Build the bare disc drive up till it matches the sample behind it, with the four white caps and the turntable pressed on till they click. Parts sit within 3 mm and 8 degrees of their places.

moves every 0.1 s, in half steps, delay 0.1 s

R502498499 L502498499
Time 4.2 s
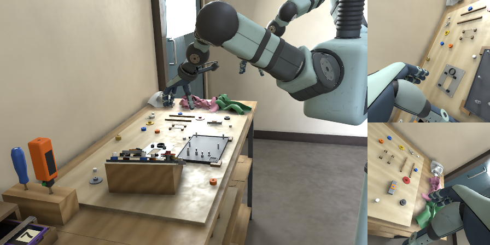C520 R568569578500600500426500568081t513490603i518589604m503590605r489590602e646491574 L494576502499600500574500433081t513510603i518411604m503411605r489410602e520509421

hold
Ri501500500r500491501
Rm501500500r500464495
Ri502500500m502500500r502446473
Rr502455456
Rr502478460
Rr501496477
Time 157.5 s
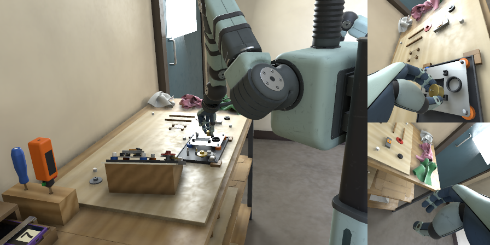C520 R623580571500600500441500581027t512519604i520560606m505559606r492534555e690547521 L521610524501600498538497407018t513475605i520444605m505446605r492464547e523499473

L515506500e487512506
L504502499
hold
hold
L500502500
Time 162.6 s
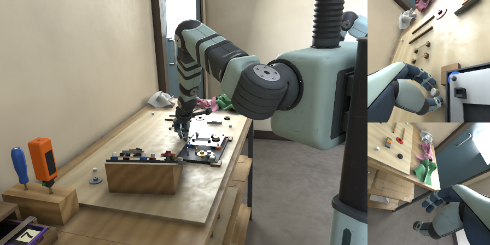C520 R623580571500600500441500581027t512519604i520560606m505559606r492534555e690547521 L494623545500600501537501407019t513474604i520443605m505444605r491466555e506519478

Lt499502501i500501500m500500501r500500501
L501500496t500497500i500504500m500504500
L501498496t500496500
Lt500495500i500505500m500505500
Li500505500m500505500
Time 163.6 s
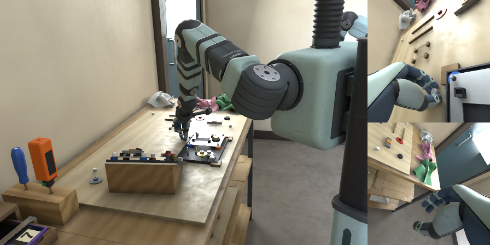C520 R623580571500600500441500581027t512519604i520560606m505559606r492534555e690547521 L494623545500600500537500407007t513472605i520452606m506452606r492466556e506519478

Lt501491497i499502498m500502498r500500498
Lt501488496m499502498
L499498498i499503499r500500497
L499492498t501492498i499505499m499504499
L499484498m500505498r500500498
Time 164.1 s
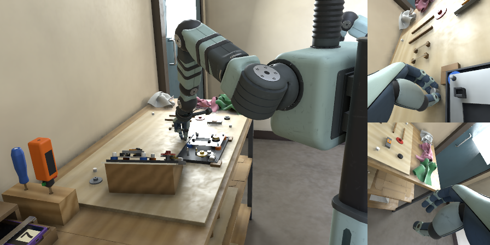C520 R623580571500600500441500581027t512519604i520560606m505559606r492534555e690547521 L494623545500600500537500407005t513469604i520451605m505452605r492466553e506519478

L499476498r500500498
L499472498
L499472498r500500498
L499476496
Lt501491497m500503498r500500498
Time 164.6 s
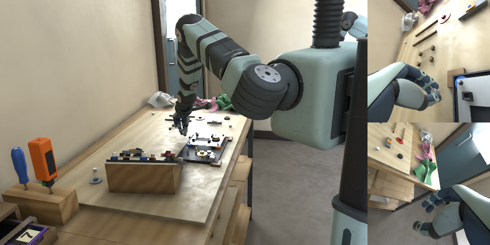C520 R623580571500600500441500581027t512519604i520560606m505559606r492534555e690547521 L494616545500600500537500407005t513470605i520452605m505453605r492466550e507514476

L499494498
hold
Lr500499498
L503498495
L512494486503500501500
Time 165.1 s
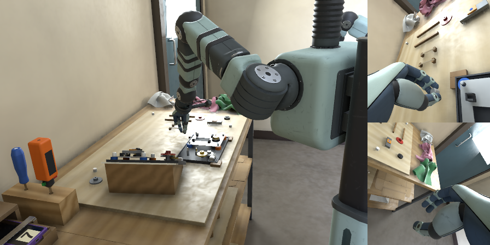C520 R623580571500600500441500581027t512519604i520560606m505559606r492534555e690547521 L494615545500600500537500407005t513470604i520452605m505452605r492466548e507513476

L525486473505500503500
L542480455509500501500t501492498m500504499r500499500
L556478440513500502500
L564484431514500504500
L571492427514500504500
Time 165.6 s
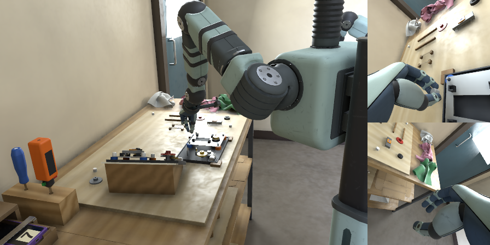C520 R623580571500600500441500581027t512519604i520560606m505559606r492534555e690547521 L504611535498600508537509407005t513470605i520452605m505452605r492464547e511504472

L573496426516500503500
L569498428516500503500
L556504438511498503500
L544508453509498503500e541518529
L530514469507500502500e521528527
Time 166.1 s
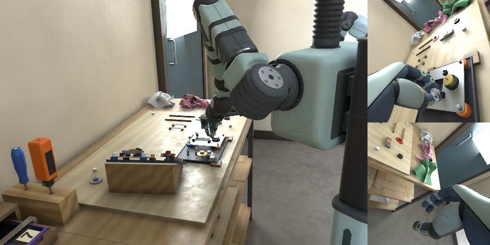C520 R623580571500600500441500581027t512519604i520560606m505559606r492534555e690547521 L522611518494598521536521409005t513470605i520452605m505453605r492464547e522504477

L517516482e509528522
L507510489
L501504496
hold
hold
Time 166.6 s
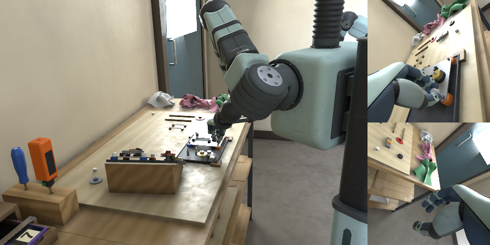C520 R623580571500600500441500581027t512519604i520560606m505559606r492534555e690547521 L525614515494597523536524410005t513470605i520452605m505453605r492464547e524508480

L503504495e497510505
L506508492e494518508
L503508495e485516505
L497508499e477516501
L496506499e477518501
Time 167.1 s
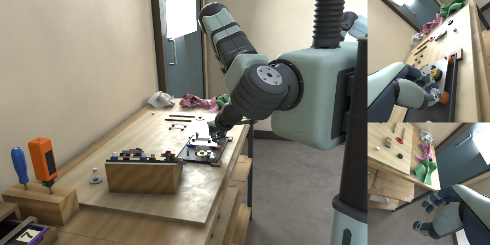C520 R623580571500600500441500581027t512519604i520560606m505559606r492534555e690547521 L526616514494597523536524410005t513470605i520452605m505453605r492464547e521511481

L499506498e480514502
L501504497e482514502
L501504497e484514501
Le489508499
hold
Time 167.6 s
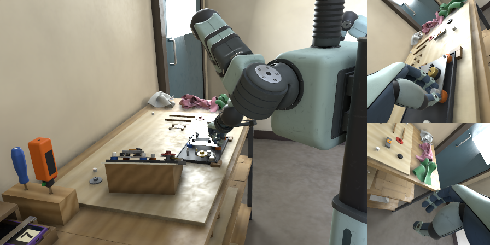C520 R623580571500600500441500581027t512519604i520560606m505559606r492534555e690547521 L526617515494597523536524410005t513470605i520452605m505453605r492464547e516514481

hold
hold
Lt500496499i499502499m500502499
Lt501500500i500500501m500501500
Lt500501500i500499500m500499500
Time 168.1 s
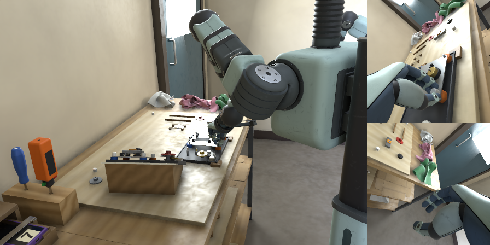C520 R623580571500600500441500581027t512519604i520560606m505559606r492534555e690547521 L526617515494597523536524410006t513470605i520451606m506452605r492464547e516514481

hold
Lt500501500i500499499m500499500
Lt500501500m500499500
Lt500505500i500494500m500494500
Lt500506500i500493500m500491499r500501504
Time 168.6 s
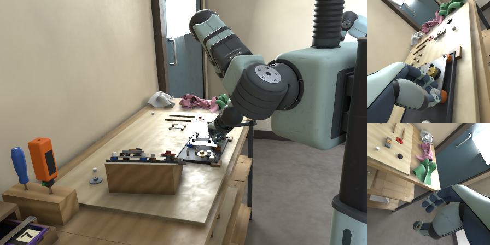C520 R623580571500600500441500581027t512519604i520560606m505559606r492534555e690547521 L526617515494597523536524410011t513473605i520449605m506449606r492464547e516514481

Lm500493500r500502505
Lm500497500r500502506
Lr500501504
Lm500501500r500500503
L499494496i500501500
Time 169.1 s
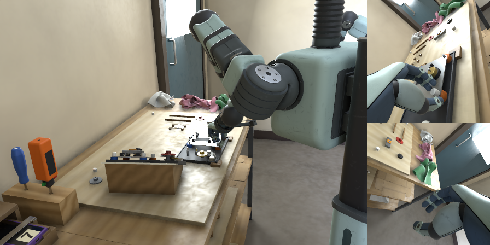C520 R623580571500600500441500581027t512519604i520560606m505559606r492534555e690547521 L526617514494597523536524410022t513478605i520443605m506443605r492466554e516514481

L499488496
L497484499496500499500r500500501
L497484505482500495500
L498486507472500492500
L496486508470500491500
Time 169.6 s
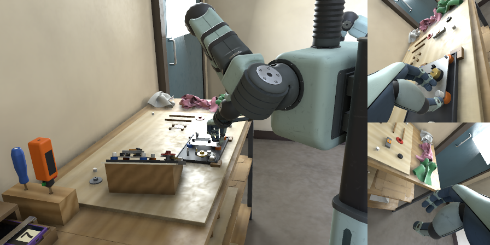C520 R623580571500600500441500581027t512519604i520560606m505559606r492534555e690547521 L525614515497599511537512408021t513478605i520444605m506444605r492466555e511507475

L497490505477502493500
L499494503
L499498498497500499500
L499498498
hold
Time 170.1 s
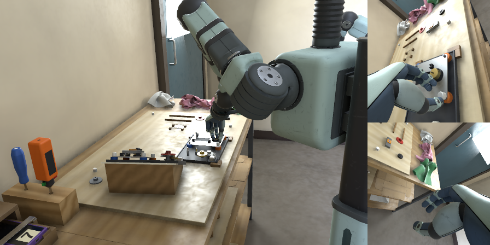C520 R623580571500600500441500581027t512519604i520560606m505559606r492534555e690547521 L525613516500600500537500407021t513478605i520444605m506444605r492466555e508505471

hold
Lt500495500i500504500m500504500
Lt500494500i500506500m500505500
Lt500494500m500505500
Lt500494500i500506500m500506500
Lt500494500i500506500m500505500
Lt500494500i500506500m500506500
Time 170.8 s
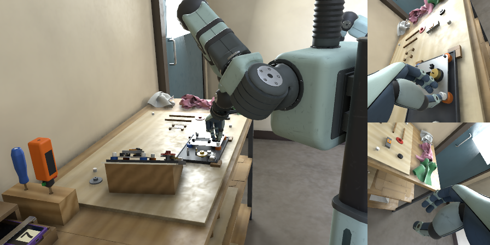C520 R623580571500600500441500581027t512519604i520560606m505559606r492534555e690547521 L525613516500600500537500407007t513471605i520451606m506450606r492466555e508505471

Lt500494500i499506500m500506500
Lt500496499m500504499
L501502496t500493498i499504499m500503499r500500499
L501508496t500491497i499506498m499504498r500500498
L499512496498500501500t501491497r500500497
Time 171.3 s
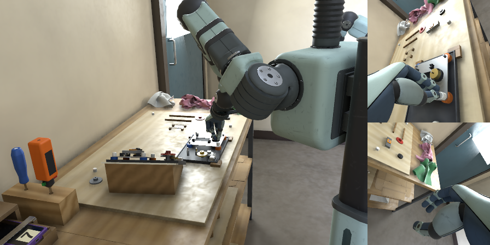C520 R623580571500600500441500581027t512519604i520560606m505559606r492534555e690547521 L525613515500600500537500407000t513464605i520457606m506456605r492466555e509506472

L499510496t500495499i499503499m500502499
L499510496t500496499i499502499r500500498
L499514496t501493498i499503499m500503499r500499498
L497518497t501492497i499504498
L497522497t501492497i499505498m499504498r500499498
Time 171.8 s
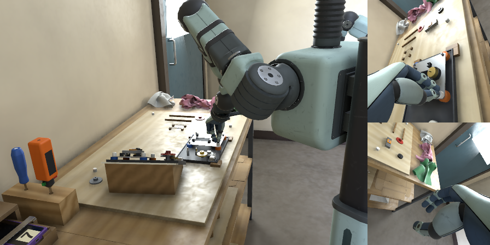C520 R623580571500600500441500581027t512519604i520560606m505559606r492534555e690547521 L525615515500600500537500407000t512463604i520457606m505457605r492466551e508507472

L497524497
Lt501490496i498505498m500505497
Lt501489496i498506498m500506497r500499498
hold
Lr500499498
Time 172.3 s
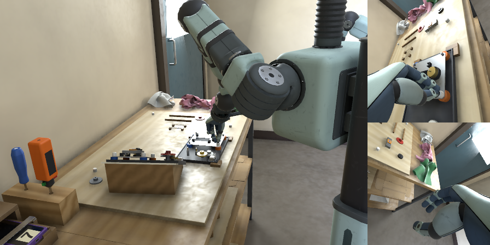C520 R623580570500600500441500581027t512519604i520560606m505559606r492534555e690547521 L525615515500600500537500407000t513462604i520458606m506457605r492464549e508507472

L499512496t501491497i498504498m499504498r500500499
L497496497t500501499i500497500m500497500r500501503
L481478493500494500500t500512500i500488500m500489500r500501504
L451464486503484501500t500516500m500487500r500501505
L426462477501474502500i500488500r500501505
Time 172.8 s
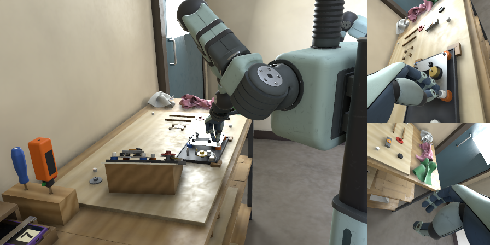C520 R623580572500600500441500581027t512519604i520560606m505559606r492534555e689547521 L522612515500600500540500408003t513467604i520452605m505451605r492465551e507503468

L408470475500470500500
L399476473500468500500m500498500
L400478475500468500500
L400478475500466500500e463494451
L400478475500466500500e466496452
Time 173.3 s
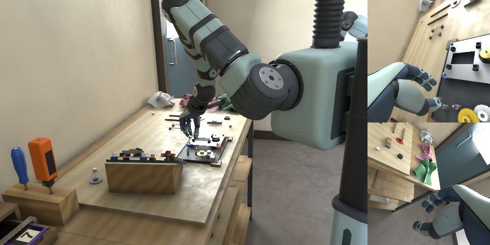C520 R623580571500600500441500581027t512519604i520560606m505559606r492534555e690547521 L497605509500600500564500423023t513478604i520443606m505443605r492466555e497499454

L399478473501468502500e472498457
L397476474501468502500e475498462
L399478473500466500500e479502467
L399478473500466500500e483504472
L397482474499468503500e483508478
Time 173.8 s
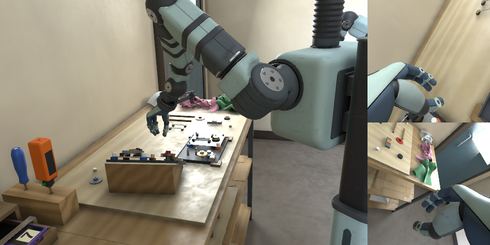C520 R623580571500600500441500581027t512519604i520560606m505559606r492534555e690547521 L469599502500600500585500447023t513478604i520443606m505443605r492466555e490498443

L397486474499468503500
L397494474500466500500
L397498474500466500500
L399504473500468500500
L401514473501468502500
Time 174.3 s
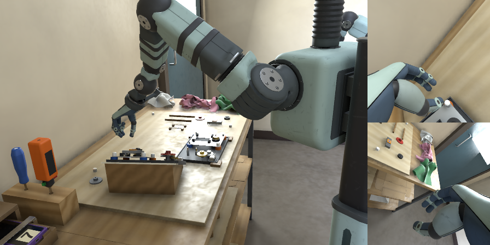C520 R623580571500600500441500581027t512519604i520560606m505559606r492534555e690547521 L441596495500600500597500476023t513478604i520443606m505443605r492466555e485503442

L411536476501472502500
L429562481501476502500
L445570484500482500500
L458562488500486500500
L472546490501490502500
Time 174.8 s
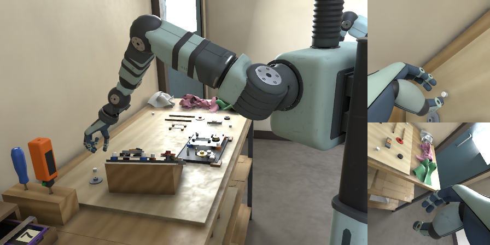C520 R623580571500600500441500581027t512519604i520560606m505559606r492534555e690547521 L421609490501600500600499498023t513478604i520443606m505443605r492466555e479519449

L483532493501494502500
L490520495501496502500
L497508497
hold
hold
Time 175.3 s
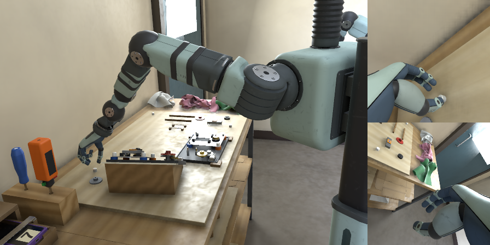C520 R623580571500600500441500581027t512519604i520560606m505559606r492534555e690547521 L418616489500600500600500503023t513478604i520443606m505443605r492466555e478523450

hold
L500500500
L500500500499500498500
L502500499
hold
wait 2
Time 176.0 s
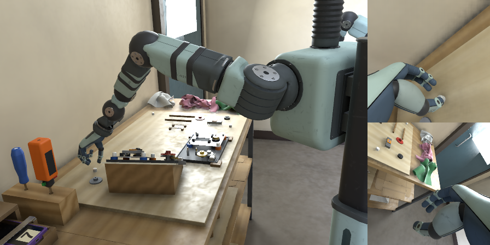C520 R623580571500600500441500581027t512519604i520560606m505559606r492534555e690547521 L418616490500600500600500503023t513478604i520443606m505443605r492466555e478523451

L499500496501502502500
hold
hold
hold
L506500492500498500500
L508504485
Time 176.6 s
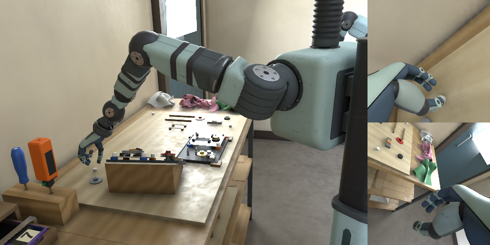C520 R623580571500600500441500581027t512519604i520560606m505559606r492534555e690547521 L418616489500600500600500502023t513478604i520443606m505443605r492466555e478523450

L506510487501498497500
L502516493
L499520498500500500500
L499520498
L501516497
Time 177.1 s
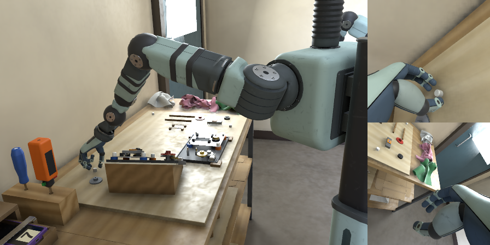C520 R623580571500600500441500581027t512519604i520560606m505559606r492534555e690547521 L419621488500600500600500503023t513478604i520443606m505443605r492466555e477526450

L501510497
L501506497
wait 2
Lt500497500i500504500m500503500
L499498498t500496500i500506500m500504500
Lt500496500m500504500
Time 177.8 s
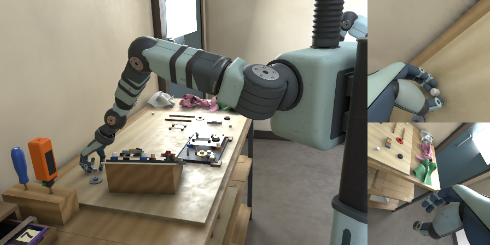C520 R623580571500600500441500581027t512519604i520560606m505559606r492534555e690547521 L419622488500600500600500503021t513477604i520444606m505444605r492466555e477527451

Lt500496500i500506499m500504500
L501498497i500506499m500504500
Lt500497500i500505500m500504500
Lt500497500i500504500m500505500
Lt500496500i499504500m500505500
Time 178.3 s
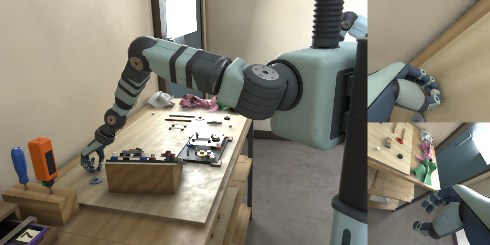C520 R623580571500600500441500581027t512519604i520560606m505559606r492534555e690547521 L419622488500600500600500503009t513473604i520453605m505450605r492466555e477526451

Lt500501500i499505500m501500500
Lt500496499i499502500m500501499
Lt501491497i499503498m500503498r500500498
Lt501491497i499501498
L501492497t501493498i500502499r500500497
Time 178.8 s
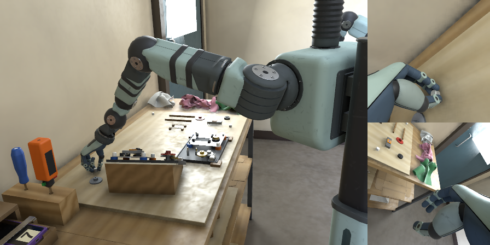C520 R623580571500600500441500581027t512519604i520560606m505559606r492534555e690547521 L419622488500600500600500503006t513471604i520455605m506451605r492466554e477526451

L499484498
L499476498i499504499m499504499r500500498
L501472497r500500498
L501472497
L499476498m500504498r500499498
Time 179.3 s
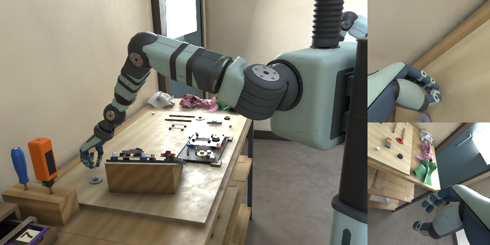C520 R623580571500600500441500581027t512519604i520560606m505559606r492534555e690547521 L419617488500600500600500503005t513471604i520455605m505452606r492466551e478522449

L499486498
Lt500493498r500499498
hold
hold
L512484505500504500500
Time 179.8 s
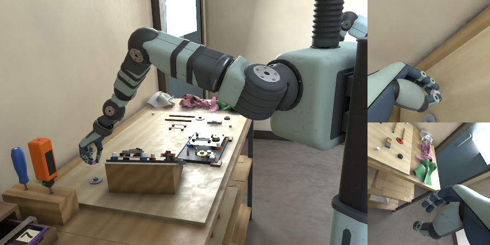C520 R623580571500600500441500581027t512519604i520560606m505559606r492534555e690547521 L419615488500600500600500503005t513471604i520455605m505452605r492465549e478521449

L526466510500510500500m500504498
L543444518502516499500r500499499
L558430524502520499500t501492498i499504499
L570428530500526500500e525442479
L580438535500530500500e526450483
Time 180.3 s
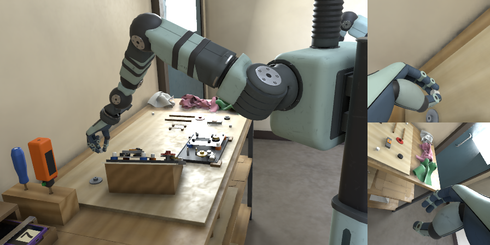C520 R623580571500600500441500581027t512519604i520560606m505559606r492534555e690547521 L429602492500600501599500490005t513471604i520455606m505452605r492464548e483508444

L591464540500534500500m500505498e525462494
L597490542500536500500
L600510544499538498500
L600520544501538497500
L599526542502536499500
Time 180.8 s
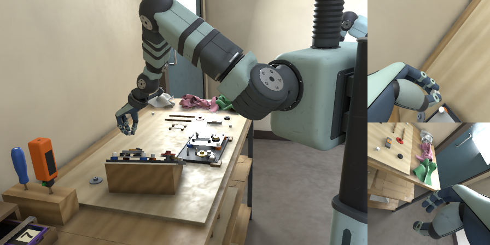C520 R623580571500600500441500581027t512519604i520560606m505559606r492534555e690547521 L454597504500600500591500458005t513471604i520455606m505452605r492464548e489501446

L599528542502536499500
L597528542499536498500
L597528542499536498500
L599528542502536499500
L596526539502536499500
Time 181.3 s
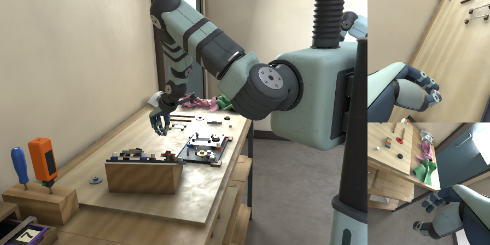C520 R623580571500600500441500581027t512519604i520560606m505559606r492534555e690547521 L481605517500600500571500430005t513471604i520455606m505452605r492464548e495503458

L582522533502532499500e516520537
L563520528502524499500e512520532
L541522516500516500500e508520527
L523520507500508500500
L509512503501504497500
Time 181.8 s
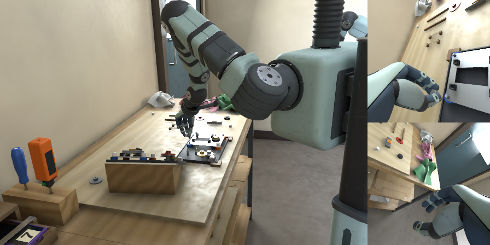C520 R623580571500600500441500581027t512519604i520560606m505559606r492534555e690547521 L499612524500600500553500415005t513471604i520455606m505452605r492464548e498508466

L502504499
hold
hold
L500502494
L499506492
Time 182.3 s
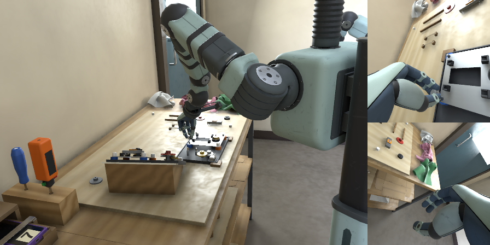C520 R623580571500600500441500581027t512519604i520560606m505559606r492534555e690547521 L500613525501600500552500415005t513471604i520455606m505452605r492464548e498508466

L499506492
L499506492
L498508494
L495508497
L496506499
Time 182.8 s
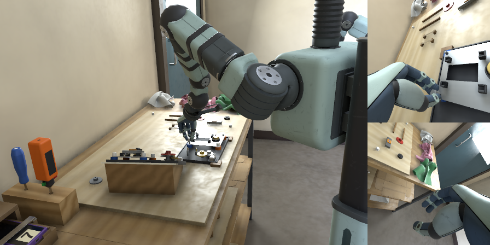C520 R623580571500600500441500581027t512519604i520560606m505559606r492534555e690547521 L499615524501600500552500415005t513471604i520455606m505452605r492464548e497510466

L497506497
L499506496
hold
L499502498t499492497r500500499
hold
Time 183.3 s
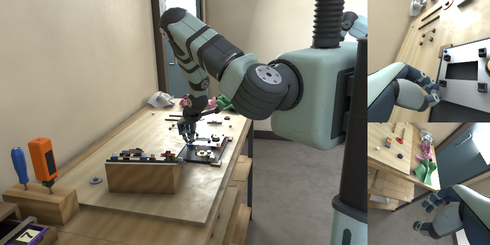C520 R623580571500600500441500581027t512519604i520560606m505559606r492534555e690547521 L499617524501600500552500415005t513471604i520455606m505452605r492464548e497511467

hold
L499498496
Lt500494499i500503499m500503499
Lt500498500i500501500m500501500
Lt500501500i500499500m500499500
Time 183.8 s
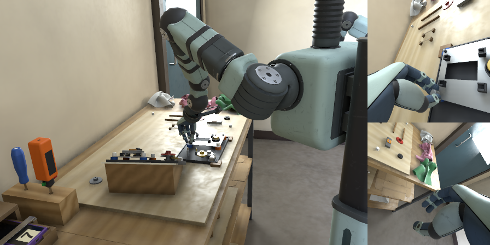C520 R623580571500600500441500581027t512519604i520560606m505559606r492534555e690547521 L499617524501600500552500415005t512472604i520455606m505452605r492464547e497511467

hold
Lt500501500i499499500
Lt500501500i500499500m500499500
Lt500503500i500497500m500497500
Lt500507500i500490500m500492500r500501503
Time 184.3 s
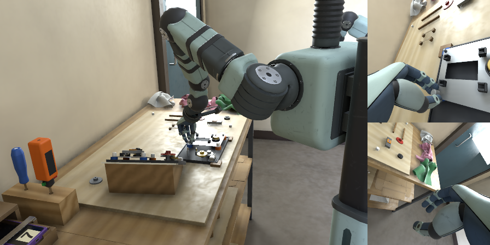C520 R623580571500600500441500581027t512519604i520560606m505559606r492534555e690547521 L499617524501600500552500415009t513474604i520453606m505451605r492464547e497511467

Lt500506500i500488499m500494500r500501504
Lt500503500i500493499r500501505
Lr500501505
Lt500498500i500501500r500501504
Lr500501503
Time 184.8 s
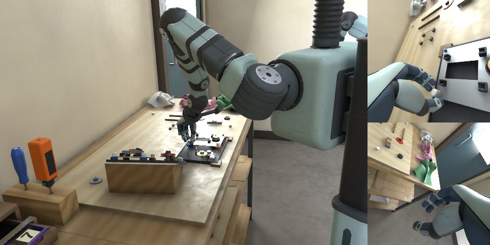C520 R623580571500600500441500581027t512519604i520560606m505559606r492534555e690547521 L499617524501600500552500415023t512479604i520443605m505444605r492465553e497511467

L499492498t500499500
L499484498501500502500r500500501
L499478498r500500501
L497480497
L497488497
